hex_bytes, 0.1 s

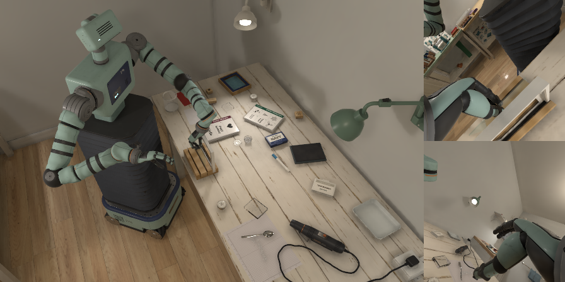R -259 1190 969, 75 64 -15, 59 -76 -29, 73, tips 13 -3 104, 18 82 105, 3 82 106. L -143 1339 1199, 21 97 9, 89 -23 38, 0, tips 13 -32 105, 18 -45 106, 4 -45 106. Base. Camera 1462, -4 74 67, 100 6 0

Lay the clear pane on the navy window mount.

80080080080080080017F8008008008008008008008008007FF7FF7E8800800800FFF80C7A67DC80083A7E67FF81E7F2800800800
